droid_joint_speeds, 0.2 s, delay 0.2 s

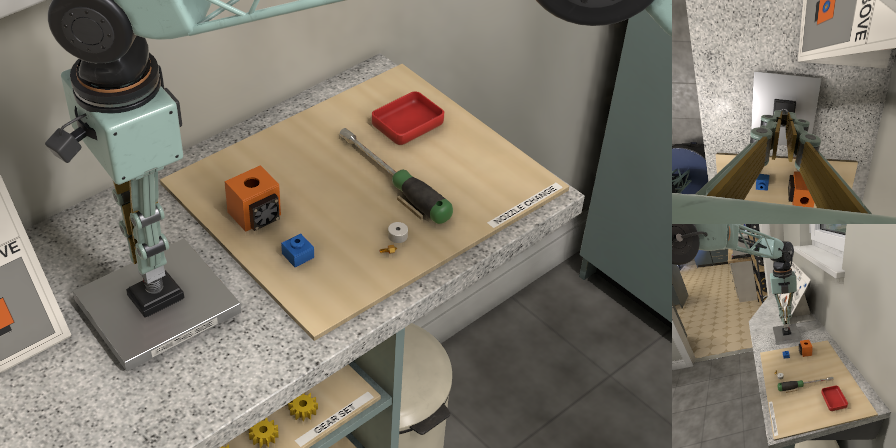R joints 49 63 47 0 70 136, 727 -793 105, 0 0 -100, -9 -100 0, 9. Torso joints 146. Base. Camera 1123 78 1053, -44 -56 -70, -78 62 -1

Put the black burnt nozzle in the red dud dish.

[0.00, 0.00, 0.00, 0.00, 0.01, -0.43, 1.00, 0.000, 0.000, 0.000, 0.00]
